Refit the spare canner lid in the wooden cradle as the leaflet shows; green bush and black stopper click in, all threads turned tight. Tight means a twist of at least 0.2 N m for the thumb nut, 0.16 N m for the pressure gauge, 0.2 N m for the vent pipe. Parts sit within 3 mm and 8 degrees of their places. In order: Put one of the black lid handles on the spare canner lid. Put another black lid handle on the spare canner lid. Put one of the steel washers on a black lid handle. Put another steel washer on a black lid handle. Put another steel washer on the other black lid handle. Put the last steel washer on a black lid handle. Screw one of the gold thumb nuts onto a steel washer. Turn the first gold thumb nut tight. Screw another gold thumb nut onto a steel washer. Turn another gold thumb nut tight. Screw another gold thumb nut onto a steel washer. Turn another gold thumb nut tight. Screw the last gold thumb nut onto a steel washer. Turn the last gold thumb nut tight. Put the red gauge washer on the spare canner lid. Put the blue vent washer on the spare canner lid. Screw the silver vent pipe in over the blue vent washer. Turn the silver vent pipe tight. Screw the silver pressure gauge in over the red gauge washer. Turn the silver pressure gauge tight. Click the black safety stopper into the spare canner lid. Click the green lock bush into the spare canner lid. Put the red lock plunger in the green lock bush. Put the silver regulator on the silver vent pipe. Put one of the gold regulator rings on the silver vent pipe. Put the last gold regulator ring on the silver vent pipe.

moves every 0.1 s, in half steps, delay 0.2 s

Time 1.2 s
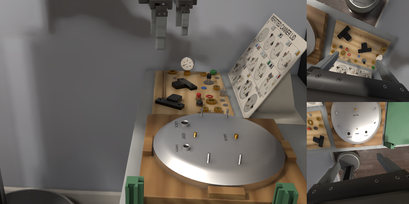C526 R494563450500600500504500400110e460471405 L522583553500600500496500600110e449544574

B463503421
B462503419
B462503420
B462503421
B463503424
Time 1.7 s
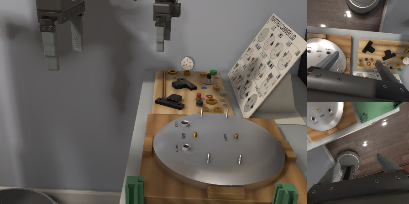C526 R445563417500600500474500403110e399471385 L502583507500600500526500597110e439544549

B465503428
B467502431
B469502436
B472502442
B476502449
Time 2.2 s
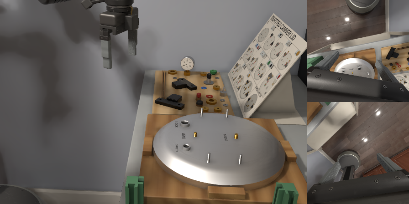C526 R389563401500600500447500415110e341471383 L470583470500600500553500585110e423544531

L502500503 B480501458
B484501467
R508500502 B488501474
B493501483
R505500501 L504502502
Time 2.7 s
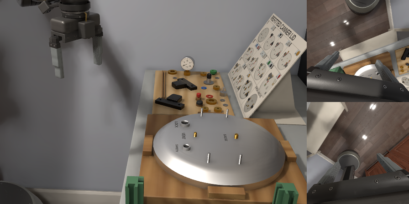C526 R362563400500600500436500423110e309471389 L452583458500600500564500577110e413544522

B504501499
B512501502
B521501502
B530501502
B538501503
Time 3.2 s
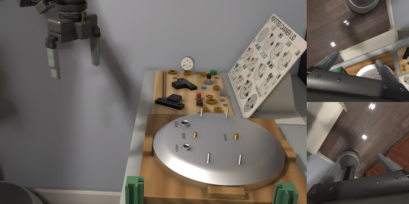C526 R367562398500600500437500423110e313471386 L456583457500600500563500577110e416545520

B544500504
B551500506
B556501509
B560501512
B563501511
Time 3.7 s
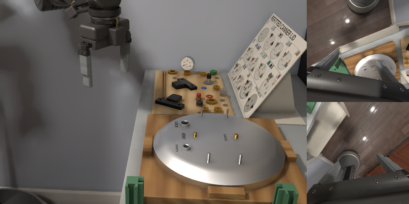C526 R396563382500600500440500420110e338471370 L482583444500600500560500580110e436545508

B566500511
B567500512
R501502497 B566500513
B566501514
B562500513
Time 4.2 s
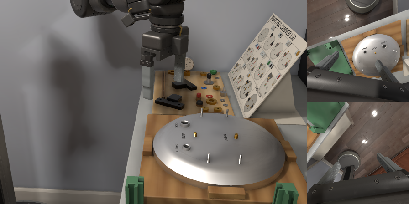C526 R429563365500600500444500417110e375471349 L512583431500600500557500582110e466545492

B560500512
B556500512
B549500512
B542500510
B535500509
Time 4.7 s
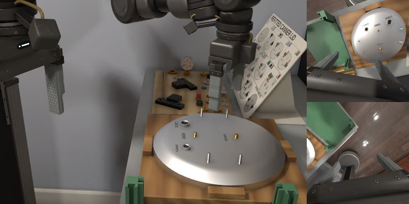C526 R461563350500600500447500415110e408472333 L542584420500600500553500585110e492545479

B527500506
B519500504
B510500503
hold
hold
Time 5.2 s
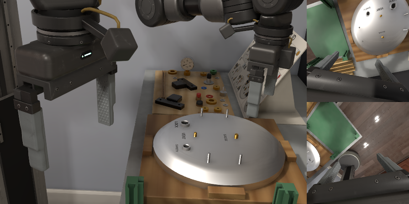C526 R475563345500600500449500414110e422472326 L554583416500600500551500586110e504545474

hold
hold
hold
hold
hold
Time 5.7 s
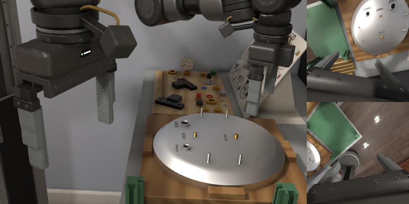C526 R475563345500600500449500414110e422472326 L554583417500600500551500586110e504545474

hold
hold
hold
hold
L503500501
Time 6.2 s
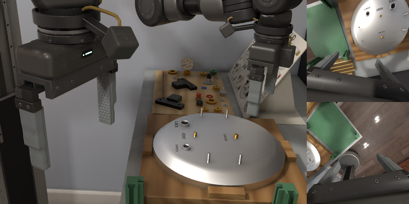C526 R475563345500600500449500414110e422472326 L554583417500600500551500586110e504545474

L508498502501504495500
L516492504503512489500
L529486506505522481500
L541480510507532473500
L550476509510540463500
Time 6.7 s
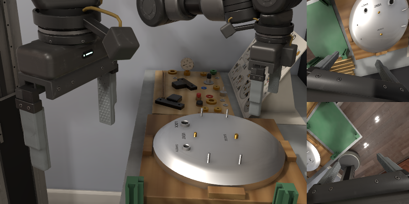C526 R475563345500600500449500414110e422472326 L557582417507600501557495582110e505545476

L553472510515550458500
L551470507520560455500
L545472505528570453500
L535480504535576453500
L525486506541586452500
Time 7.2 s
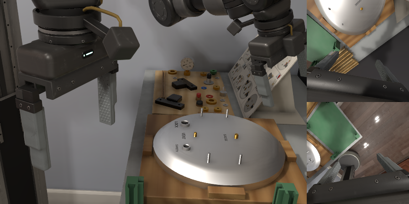C526 R475563345500600500449500414110e422472326 L569575419543590504579460546110e514545485

L519486500546596453500
L518472491554610451500
L518456484562626448500
L507450489573640446500e590416595
L488470514583642452500e586402602
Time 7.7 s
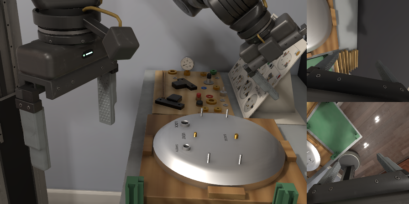C526 R475563345500600500449500414110e422472326 L575568417575563477542429444110e530538503

L468502555592638458500e574394610
L456534601597630467500e561390615
L446556645597620479500e543392614
L440566682595610491500e530398615
L434564706588598503500e514408611
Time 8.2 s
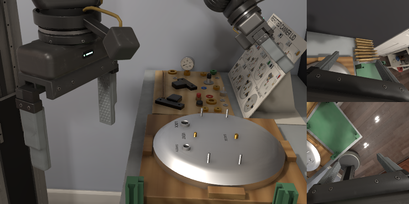C526 R475563345500600500449500414110e422472326 L567571435555570454445488417110e547512530

L427556720580586512500e502418607
L421542717569574521500e491430597
L418526700559564527500e486438581
L420512673548552529500e485450568
L428504644537540527500e483464557
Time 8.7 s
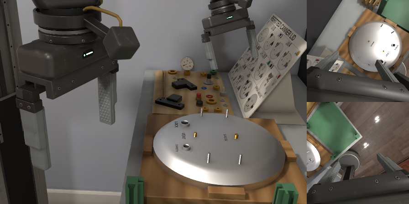C526 R475563346500600500449500414110e422471326 L547584491517597484402515484110e547493556

L438500610526530524500e485472544
L453496577519520519500e489482528
L472496543512512512500e496490512
L490498515e499496503
hold
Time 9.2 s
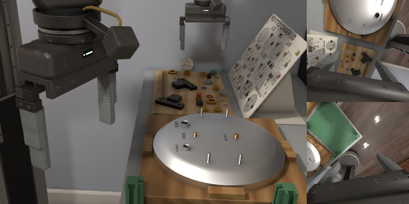C526 R475563345500600500449500414110e422472326 L535584513501600500400501505110e543487566

hold
hold
hold
L494510506498480501500
L488524514498456501500
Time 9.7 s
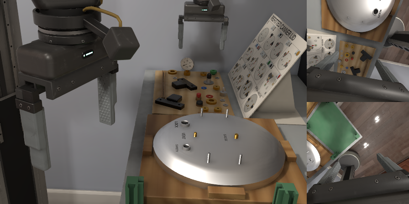C526 R475563345500600500449500414110e422471326 L535584513500600500400500505110e543487566

L482540525500430500500
L479550531500412500460
L476556538500400500460e483530529
L476558538500398500460e482530525
L475558536500396500460e481532526
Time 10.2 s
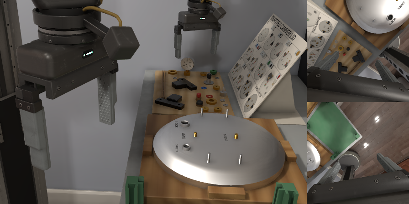C526 R475563345500600500449500414110e422471326 L531594519500600500415500448100e540493571

L475558536500396500468e479532527
L475556536500398500500e480528524
L475556536500398500500
L475558536500396500500
L475558536500398500500
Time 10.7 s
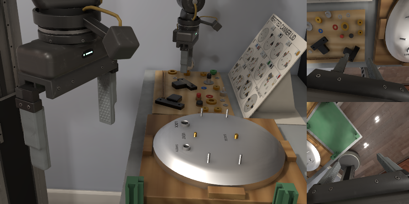C526 R475563345500600500449500414110e422471326 L525609528500600500487500401054e535501577

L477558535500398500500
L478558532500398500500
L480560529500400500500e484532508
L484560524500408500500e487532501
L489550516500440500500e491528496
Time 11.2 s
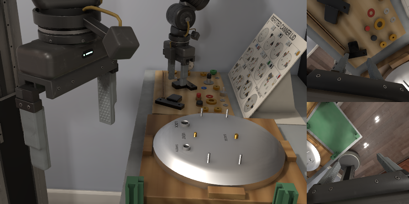C526 R475563345500600500449500414110e422472326 L519624537499600500569500428054e530510581

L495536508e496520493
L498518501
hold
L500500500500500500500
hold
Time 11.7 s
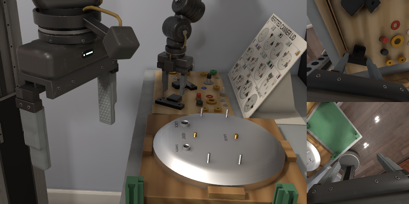C526 R475563345500600500449500414110e422471326 L518632539499600500586500448054e529514580

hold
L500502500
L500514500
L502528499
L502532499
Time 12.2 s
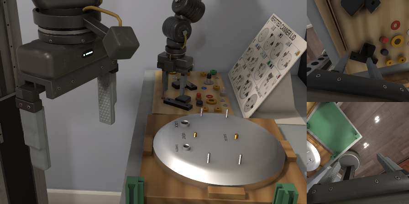C526 R475563345500600500449500414110e422471326 L518633539499600500586500448054e529514579

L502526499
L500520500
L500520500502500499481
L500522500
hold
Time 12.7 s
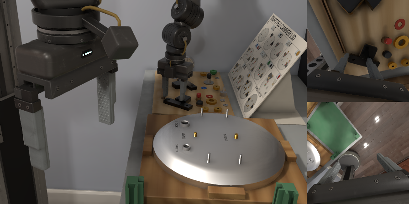C526 R474563345500600500449500414110e422471326 L519637539501600500586499448054e529518578

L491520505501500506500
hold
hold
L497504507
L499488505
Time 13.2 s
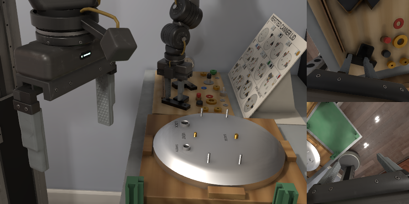C526 R474563345500600500449500414110e422472326 L519637538503600499586497449035e528518578

L511478503500504504500
L521472499499508503519
L524480497501510502500
L526490496501510502500
L518498496500508500500
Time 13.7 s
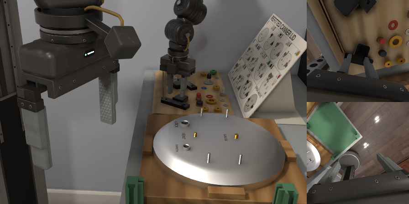C526 R475563345500600500449500414110e422471326 L522633538500600500583500444054e529514579

L509500499500504500500
hold
hold
hold
hold
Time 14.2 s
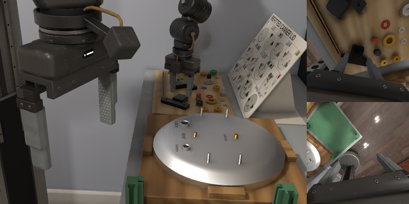C526 R475563345500600500449500414110e422471326 L524633538500600500582500442054e530514578

hold
hold
hold
L497514502
L495524503
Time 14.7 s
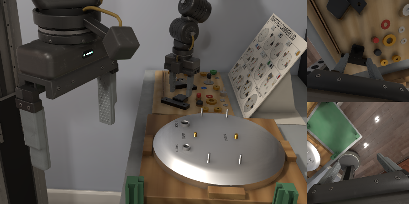C526 R475563345500600500449500414110e422471326 L524633538500600500582500442054e530514578

L495528503
L498524504
L498522504
L500516500
L500510500
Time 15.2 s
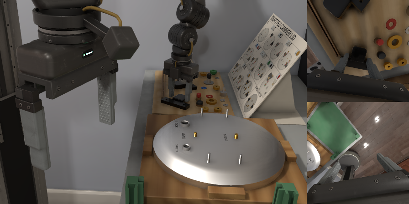C526 R475563345500600500449500414110e422471326 L523639539500600500582500442054e529518576

L500504500
hold
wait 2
L500502500
L500504500
L500506500
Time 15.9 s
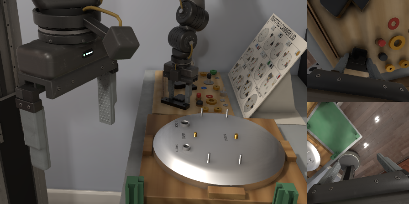C526 R475563345500600500449500414110e422471326 L523640539500600500582500442054e529519576

L500506500
L500508500
L500508500
L500508500e505502490
L500500500e500500500
